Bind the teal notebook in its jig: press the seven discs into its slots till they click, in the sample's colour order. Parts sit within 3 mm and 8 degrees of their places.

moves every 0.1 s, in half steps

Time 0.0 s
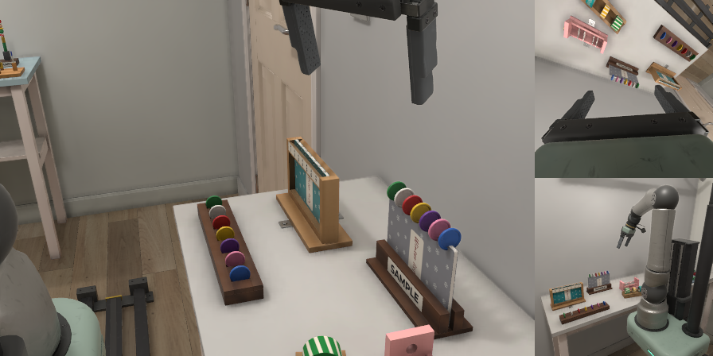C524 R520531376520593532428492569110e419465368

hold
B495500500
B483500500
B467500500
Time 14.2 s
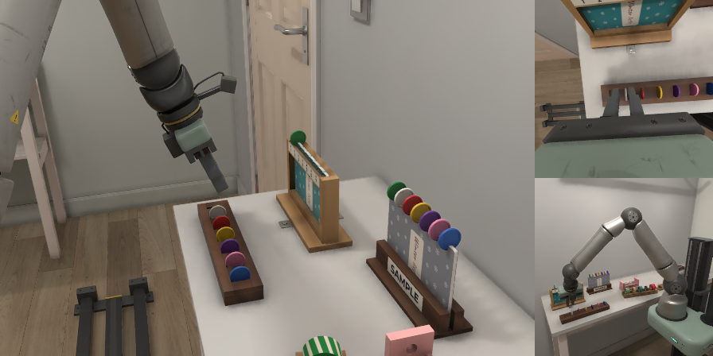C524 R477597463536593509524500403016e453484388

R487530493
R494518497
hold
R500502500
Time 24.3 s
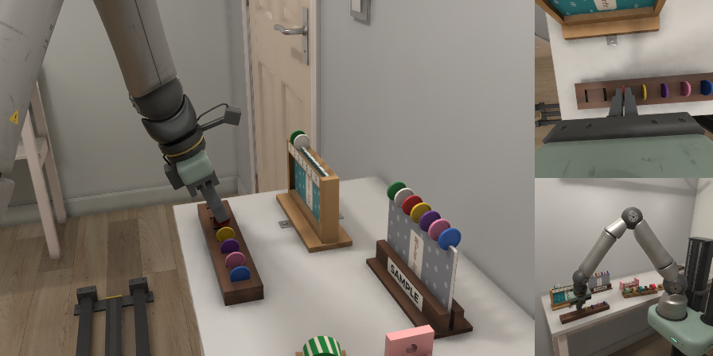C524 R478604452534594508524500403003e454483387

R511446506
R523428511
R537418520
R550420530
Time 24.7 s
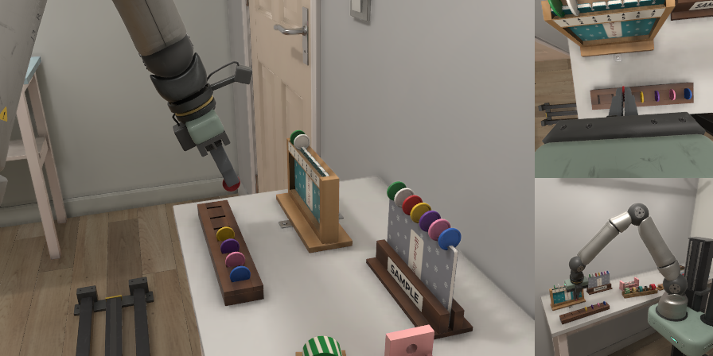C524 R484588456534594508524500403003e454479380

R562430539
R572440547e534514506
R579456548e542524517
R585474548e545532525
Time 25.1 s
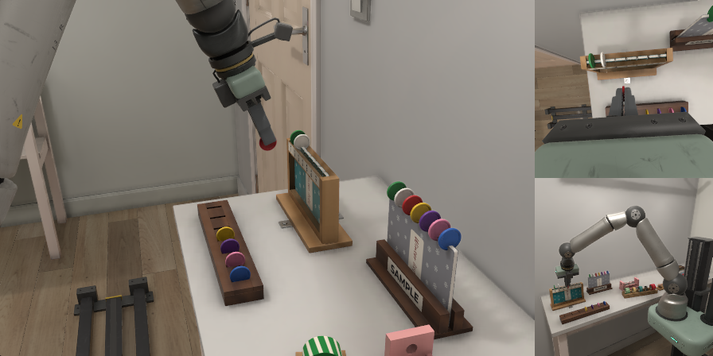C524 R500576466534594508524500403003e461482381

R579492542
R567506530
R547510518
R527510510
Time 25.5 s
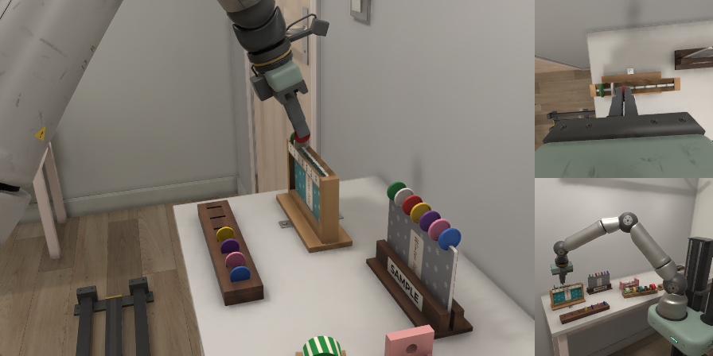C524 R513577472534594508524500403003e468489386

R514506503
hold
hold
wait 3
R500508500
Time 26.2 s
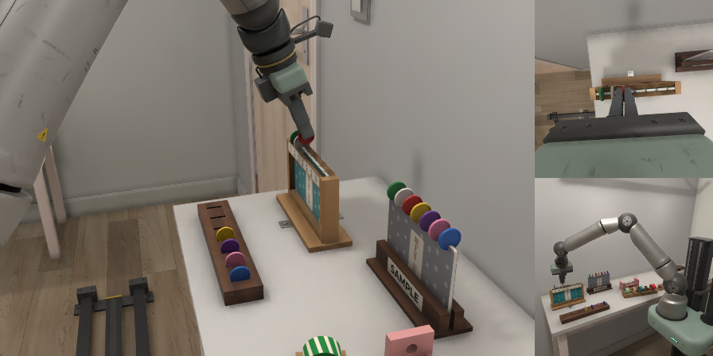C524 R514578472534594508524500403003e469489387

R499518501
R499522501
R500518500
R499514499
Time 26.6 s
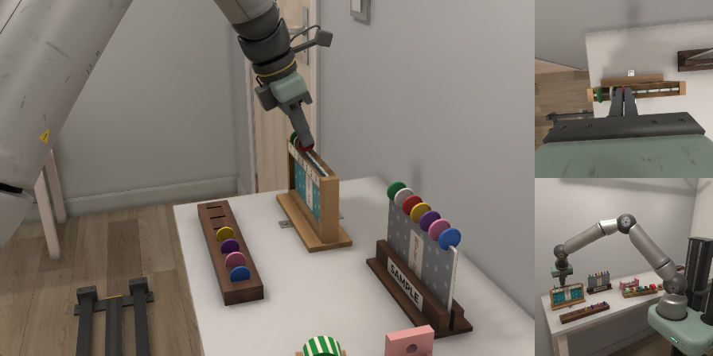C524 R514582472534594508524500403003e470491388

R497514500
R497516500
R497522500
hold
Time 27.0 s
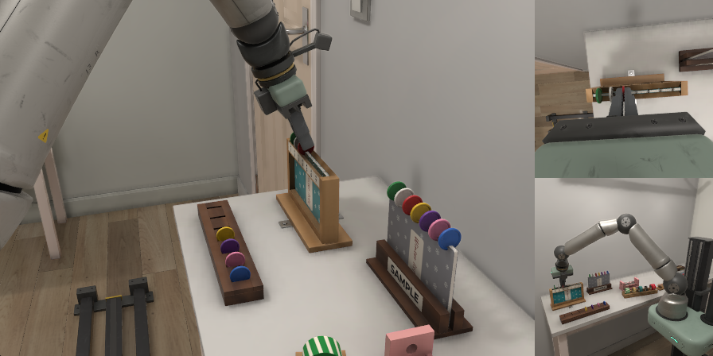C524 R514583472535593509524500403003e469491388

hold
R500512500
R500502500
R500498500500500503500
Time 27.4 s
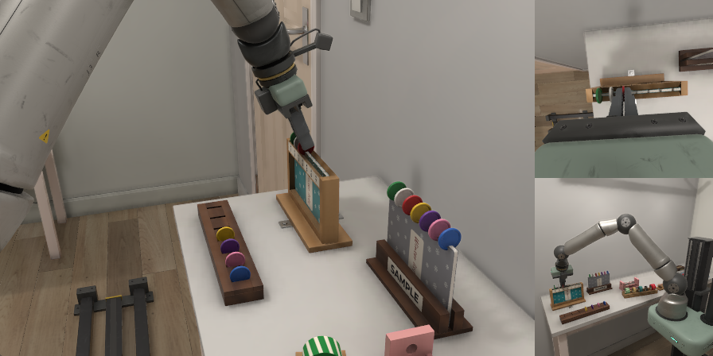C524 R514583472534594508524500403003e469491388

R499494499
R497496500
R497502500499500501513
hold
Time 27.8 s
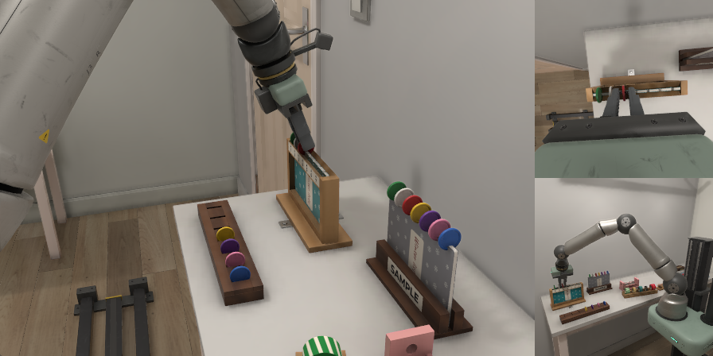C524 R514583472533594508524500403016e469491388

R500502500
hold
R500500500
R496494499
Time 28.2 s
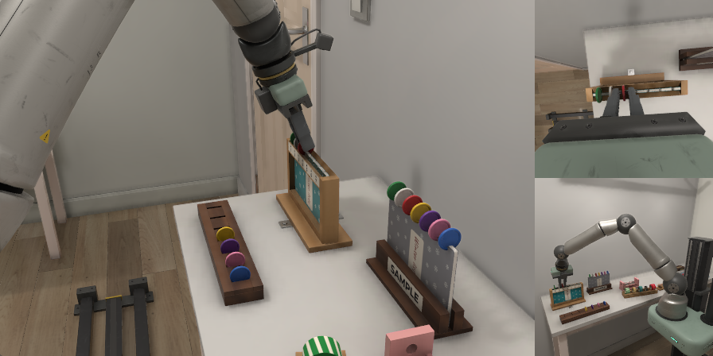C524 R514583472533594508524500403016e470491388

R490486499501500499500
R479476496
R467470490
R450480473e476470473
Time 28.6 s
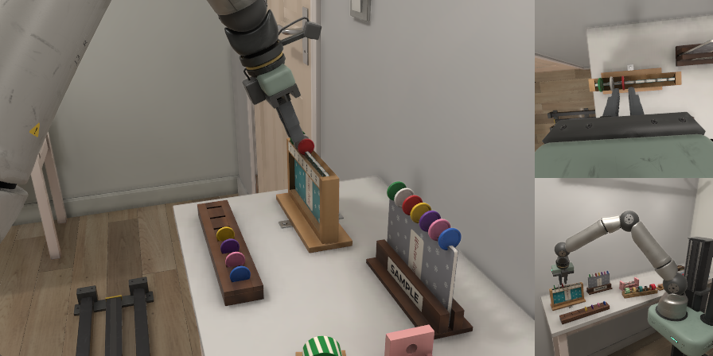C524 R508577470534594509524501403016e466487386

R436494456e470464465
R433512442e465464462
R433528436
R436540434
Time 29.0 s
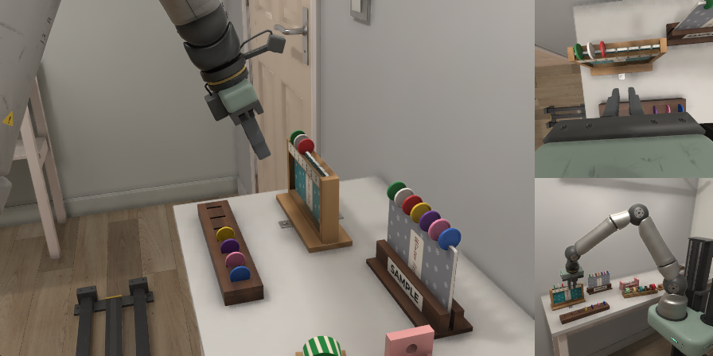C524 R493581457534594509524501403016e459479378

R440548435
R446558441
R453562451499500501500
R465556465
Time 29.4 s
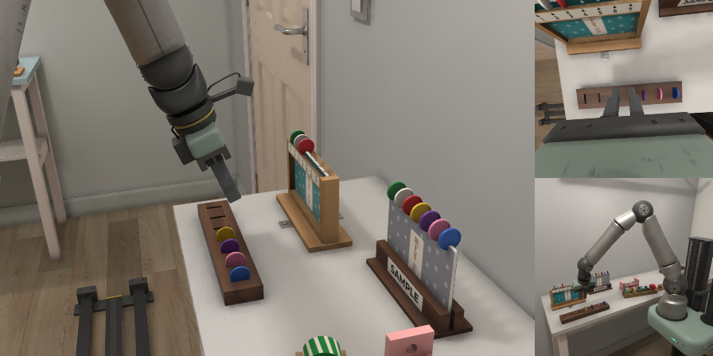C524 R482594445534594509524500403016e453476375

R476548479
R487534490
R494518497
R499508499
